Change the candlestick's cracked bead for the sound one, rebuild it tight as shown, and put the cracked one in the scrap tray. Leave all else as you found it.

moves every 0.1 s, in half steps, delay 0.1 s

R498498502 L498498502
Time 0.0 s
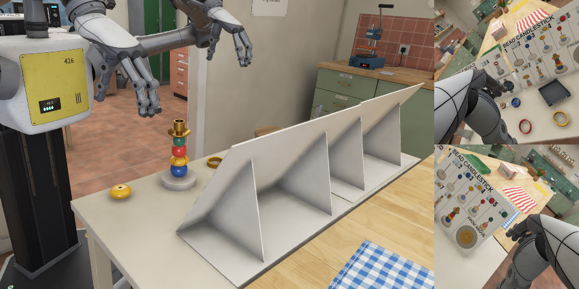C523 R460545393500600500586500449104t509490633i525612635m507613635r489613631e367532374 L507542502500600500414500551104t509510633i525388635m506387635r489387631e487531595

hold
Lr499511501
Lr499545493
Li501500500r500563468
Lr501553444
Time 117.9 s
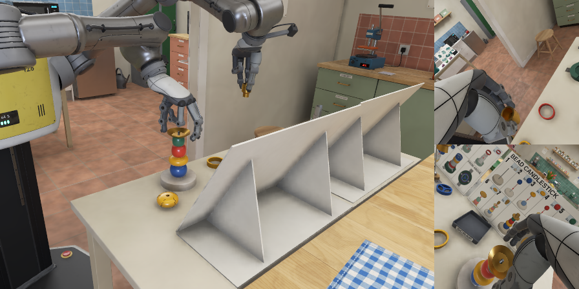C523 R479580449502600498586497449077t511504634i526598636m507597636r489544571e407521390 L523557487501600500527500404020t515471634i526435636m507435635r489453560e458491512

Lt497487497i499508497
R494498501 Lt497487497
R494498501 Lt497487497
R494498501 Lt497486497i498507498
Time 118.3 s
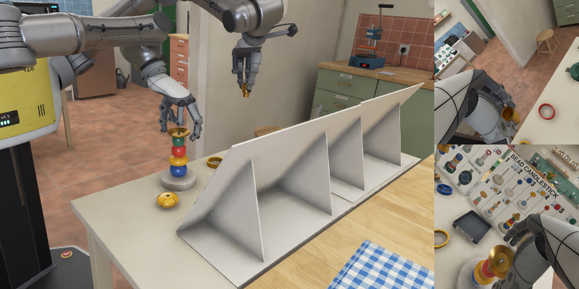C523 R478580449502600498586497449077t511504634i526598636m507597636r489544571e407521390 L523557487501600500527500404020t515471634i527436636m507435635r489453560e458491512

Lt497486497
L492498497t497486497
R496496499 L478500486t497487496
R496494499 L460502471500502498500t497487496
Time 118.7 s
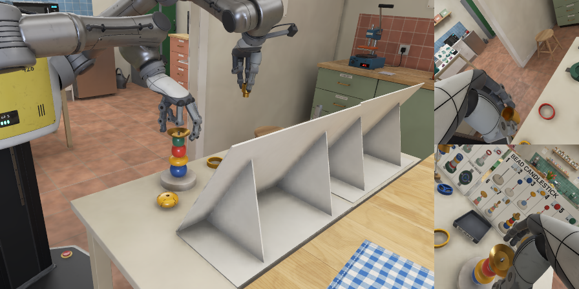C523 R478580449502600498586497449077t511504634i526598636m507597636r489544571e407521390 L523557486501600500527500404020t515471634i527436636m507435635r489453560e457490512

R494492499 L441506454502504498500t497487496
R494492497502500498500 L426508443502506498500t497487496
R489496490507500497500 L419510438500506498500t497487497e475480468
R483502481513500494500 L417512436500506498500t497487497e472482461
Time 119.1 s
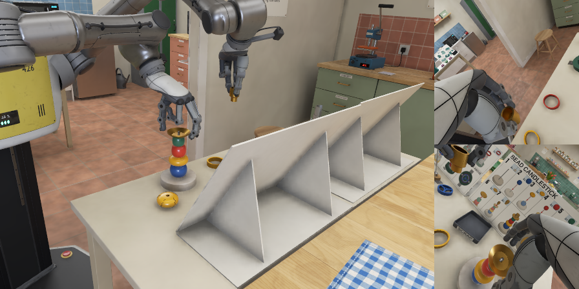C523 R478579449503600500586497449077t511504634i526598636m507597636r489544571e406520388 L510559476502600501523501403020t515471634i527436636m507435635r489453560e452485508

R476510472520500489500 L418512434500506498500t497487497e475488457
R475520468527500486500e468546422 L418512434500506498500t497487496e470488450
R477532470529500484500 L416512433500506500500t497487496e452482435
R480540476529500484500 L417512438502504500500t497487496e442484424
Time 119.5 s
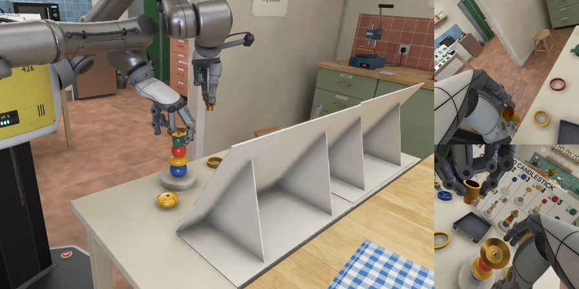C523 R474582444511598515586498449077t511504634i526598636m507597636r489544571e400528373 L493562462504600502519501402020t515471634i527436636m507435635r489453560e443480498

R482546485529500484500 L424512443500504498500t497487497e439488425
R487548490529500482500 L437518453500504498500t497487497e450496435
R489548494531500483500 L462524473t497487497e473508453
R490548496531500485500 L486526490500502502500t497487497e494514473
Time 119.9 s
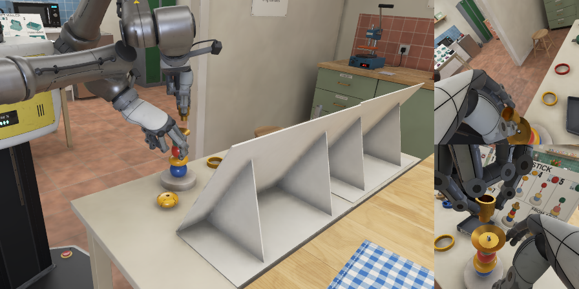C523 R471591442522592533586498449077t511504634i526598636m507597636r489544571e394538364 L479566452506600503516502401020t515471634i527436636m507435635r489453560e432477487

R492548501527500486500 L498516500t497487497
R491540507522500487500 Lt497487497i498508497
R490524511518500489500 Lt497487497
R492510511513500492500 Lt497487497
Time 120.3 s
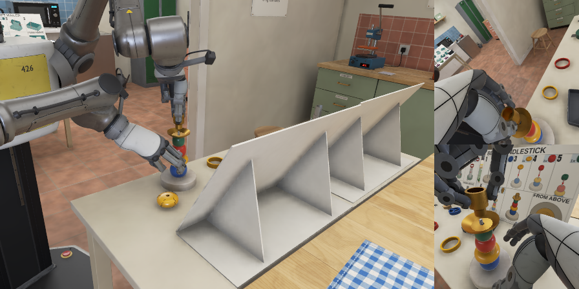C523 R470600442530580551586500449077t511504634i526598636m507597636r489544571e388553356 L478570450505600503515502401020t515471634i527436636m507435635r489453560e431479484

R495502507 Lt497486497
Lt497486497
Lt497486497
Lt497486497
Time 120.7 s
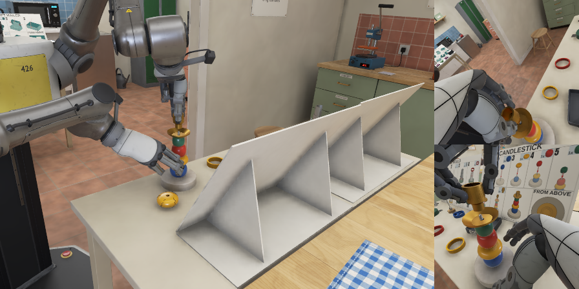C523 R469602443533576556586500449077t511504634i526598636m507598636r489544571e386557355 L478570450505600502515502401020t515472634i527436636m507435635r489453560e431479484

Lt497486496
Lt497486496
R497500504 Lt497486496m500504499
R499500504 L499498504t497486497
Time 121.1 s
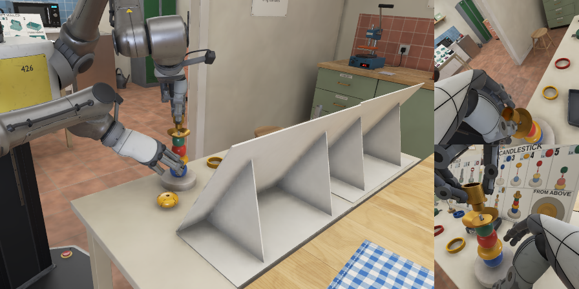C523 R469602444533576556586500449077t511504634i526598636m507598636r489544571e386557355 L478569450505600502515502401020t515471634i527436636m507435635r489453560e431479484

Lt497487496m500505498
Lt497487497
Lt497487497
Lt497487496
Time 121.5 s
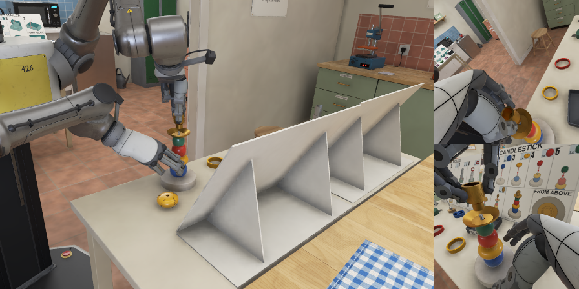C523 R470602444533576556586500449077t511504634i526598636m507598636r489544571e386557355 L478570450505600502515502401020t515472634i527436636m507435635r489453560e431478484

R501508506 Lt497486496
R506520513 Lt497486496
R506530515 Lt497486497
R504530511 Lt497486497
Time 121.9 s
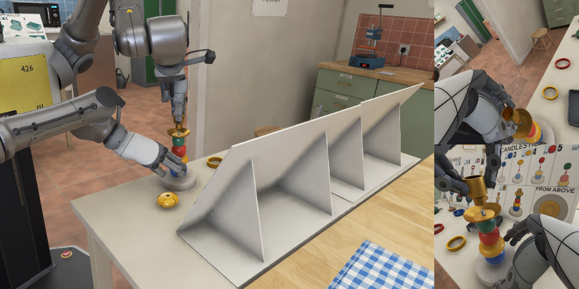C523 R471606445533576556586500449077t511504634i526598636m507598636r489544571e388560356 L478569450505600502515502401020t515471634i527436636m507435635r489453560e431478484

R501524506 Lt497486496
R499516504 Lt497486496
R497514504 Lt497486496
Lt497487496
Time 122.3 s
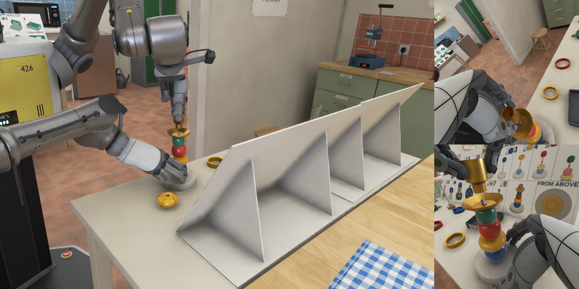C523 R471609446534576555586499448077t511504634i526598636m509598635r489544571e388563357 L477569450505600502515502401020t515471634i527436636m507435635r489453560e431478484

Lt497486496
R499512504m497501501 Lt497486496
L500498502t497486497
Rm496501502 Lt497486497
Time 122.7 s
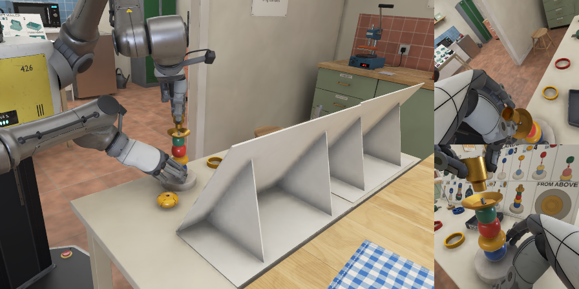C523 R471609446535576555586498448077t511504634i526598636m509597634r489544571e388563357 L477569450505600502515502401020t515471634i527436636m507435635r489453560e431479484

Lt497486497
R499512504m495501502 Lt497486496
Lt497486496
Rm495502502 Lt497486496
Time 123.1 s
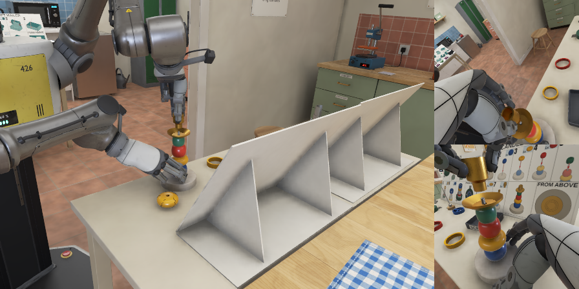C523 R471609446535576555586498448077t511504634i526598636m508597634r489544571e388563357 L477569450505600502515502401020t515471634i527436636m507435635r489453560e431479484

Lt497486496
Rm494502503 Lt497486496
Lt497486496
Lt497486496
Lt497487496
L502502502500500502500t497487497
R499514504m494503502 L500508502497500504500t497486497i498507498
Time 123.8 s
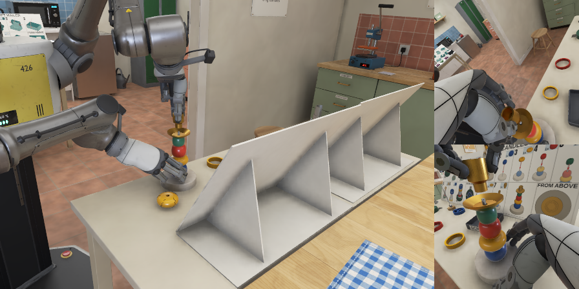C523 R471609446535576555586497449077t511504634i526598636m507597636r489544571e388563357 L477569450505600502515502401020t515471634i527436636m507435635r489453560e431479484

R499512504m494503501 L499510504497500504500t497486497
L501510504499500504500t497486496
Rm495503501 L502510502t497487496i498508497
Rm495503501 L500510500t497487496
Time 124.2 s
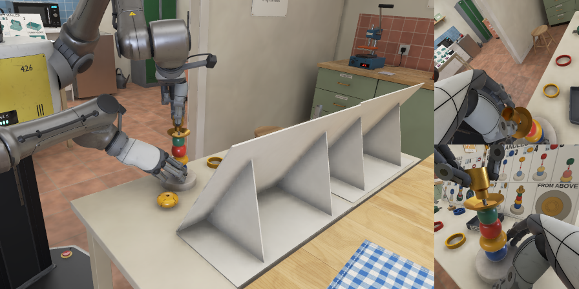C523 R471609446535576555586497449077t511504634i526598636m506597635r489544571e388563357 L477572451502600502515501401020t515471634i526435636m507435635r489453560e433480484

L500510502t497487496
R498514502501500506500 L500506502t497486497
Lt497486497
Lt497486497
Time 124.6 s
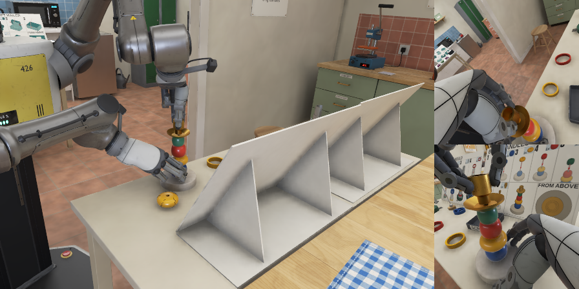C523 R471609446535576554586497449077t511504634i526598636m506597635r489544571e388563357 L478574451502600502515501401020t515472634i526436635m507435635r489453560e434480484

R498512500 Lt497486497
Rm496504502 Lt497486497
L498500502500510500500t497486496
Rm496504501 L498500502500526500500t497486496e504496511
L500498502500556500500t497486496e509486532
R500512502 L500498500500588500500t497486497
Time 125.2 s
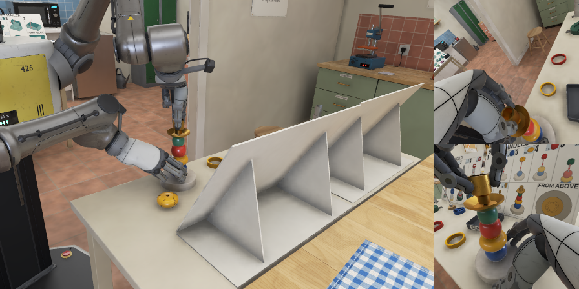C523 R471609446535576555586497449077t511504634i526598636m507597636r489544571e388563357 L478574450503600501507501400020t515471634i526435636m507435635r489453560e434480485

L500498500500606500500t497486497
L498500500500610500500t497487497i499508498
Rm496504501 L498500500500610500500t497487496e531486598
L498500500498610500500t497487496e570512629
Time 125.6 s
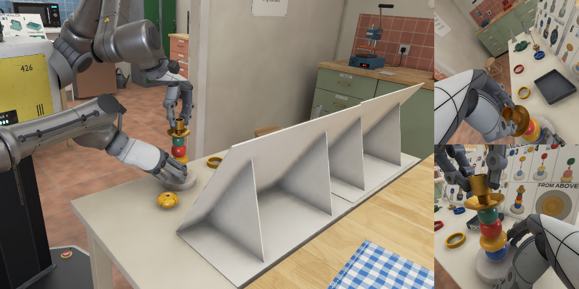C523 R471609446535576555586498449077t511504634i526598636m506598635r489544571e388563357 L478574450503600500432502427020t515470634i527435636m507434635r489453560e435473503

R500514500 L498500500498610502500t497488497e589540646
L498500500498610502500t497488497m499507498
L496500497498610502500t497489497
L494500497498610502500t497488497e557570635
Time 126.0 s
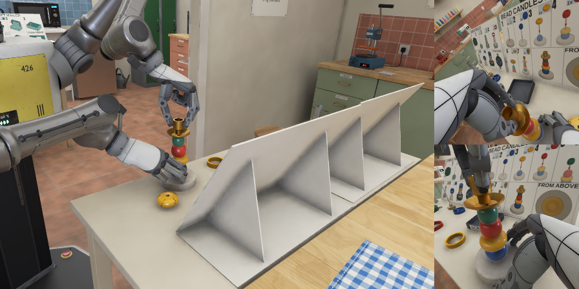C523 R471609446535576554586497449077t511504634i526598636m507597635r489544571e388563357 L478574450501600499401501488020t515470634i527435636m507434635r489453560e448478525

Rm496505502 L494500499498610502500t497488497
L496500501498610502500t497488497
L494500499496600501500t497488497e510538575
L494500499498588502500t496488497
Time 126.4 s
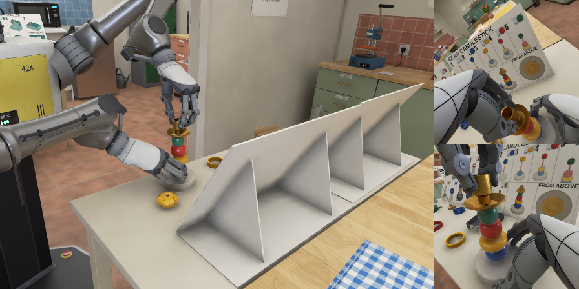C523 R471609446535576554586497449077t511504634i526598636m507597635r489544571e388563357 L478574450500600499429500571020t515470634i527435636m506434636r489453560e456492554

Rm496506502 L494500499500580502500t496488497
L496500499498576502500t496489497e514528512
L496500499498574502500t496488497e538564516
L496500499500576502500t496488497e555590509
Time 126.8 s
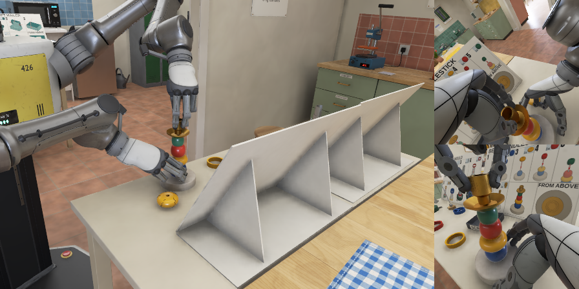C523 R471609446535576554586497449077t511504634i526598636m507597635r489544571e388563357 L478574450499600499480501598020t515471634i527435636m506435636r489453560e459498558

R500512500m495506502 L496502501502586502500t496488496e560598490
L496500501500598502500t496487496i498508497
Rm495507502 L496500501500604502500t496488496
R498512500m495508501 L496500501502608502500t496487497
